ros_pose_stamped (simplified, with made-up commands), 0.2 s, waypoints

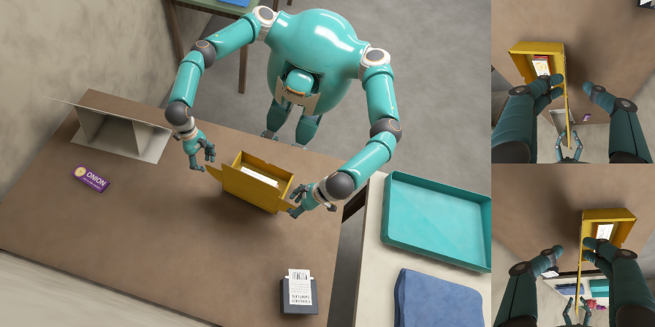R 645 -149 254, 3 34 -94, -100 -2 -4, 29, tips 0 -24 146, 12 22 147, -12 23 147. L 640 185 259, 4 -34 -94, 100 2 4, 29, tips 0 23 146, 12 -22 146, -12 -23 147. Base. Camera 1024 154 1146, -44 -18 -88, -46 89 5
right_pose: {position: {x: 0.6451, y: -0.1487, z: 0.2539}, orientation: {x: -0.705, y: 0.688, z: 0.111, w: 0.135}}
right_gripper: {position: 0.0293}
right_thumb: {thumb_x: 0.0000, thumb_y: -0.0238, thumb_z: 0.1457}
right_index: {index_x: 0.0115, index_y: 0.0224, index_z: 0.1466}
right_middle: {middle_x: -0.0115, middle_y: 0.0228, middle_z: 0.1468}
left_pose: {position: {x: 0.6402, y: 0.1851, z: 0.2593}, orientation: {x: 0.692, y: 0.700, z: -0.109, w: 0.138}}
left_gripper: {position: 0.0288}
left_thumb: {thumb_x: 0.0000, thumb_y: 0.0234, thumb_z: 0.1455}
left_index: {index_x: 0.0115, index_y: -0.0222, index_z: 0.1464}
left_middle: {middle_x: -0.0115, middle_y: -0.0228, middle_z: 0.1466}
base: {forward: 0.0000, left: 0.0000, turn_left: 0.000}

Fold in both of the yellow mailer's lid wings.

right_pose: {position: {x: 0.6454, y: -0.1490, z: 0.2542}, orientation: {x: -0.704, y: 0.689, z: 0.110, w: 0.135}}
right_gripper: {position: 0.0294}
right_thumb: {thumb_x: 0.0000, thumb_y: -0.0240, thumb_z: 0.1458}
right_index: {index_x: 0.0115, index_y: 0.0223, index_z: 0.1467}
right_middle: {middle_x: -0.0115, middle_y: 0.0227, middle_z: 0.1469}
left_pose: {position: {x: 0.6407, y: 0.1856, z: 0.2598}, orientation: {x: 0.691, y: 0.701, z: -0.107, w: 0.139}}
left_thumb: {thumb_x: 0.0000, thumb_y: 0.0237, thumb_z: 0.1456}
left_index: {index_x: 0.0115, index_y: -0.0221, index_z: 0.1470}
left_middle: {middle_x: -0.0115, middle_y: -0.0225, middle_z: 0.1473}
base: {forward: 0.0003, left: -0.0002, turn_left: 0.000}
